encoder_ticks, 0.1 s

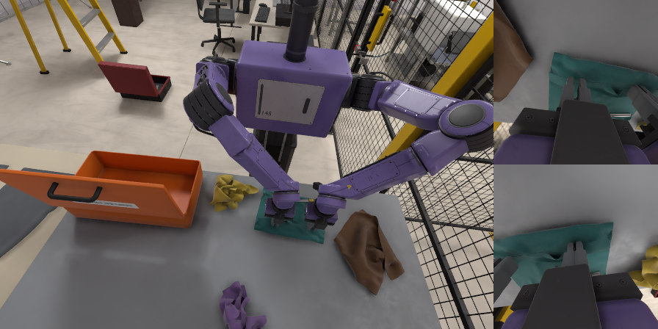R joints 112 -7 42 101 -57 -46 101, 377 27 878, 0 -1 -100, -1 -100 1, 4. L joints 117 30 33 122 -78 -49 93, 380 159 891, 0 0 -100, -1 -100 0, 11. Torso joints 837. Base. Camera 748 -62 1657, -62 -5 -78, -14 99 4
3321,1968,2531,3198,1396,1521,3198,4,3376,2392,2423,3439,1165,1488,3101,11,837,0,0,2048

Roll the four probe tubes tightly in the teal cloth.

3331,1973,2538,3203,1406,1514,3194,8,3410,2429,2422,3457,1196,1461,2998,16,836,0,0,2048
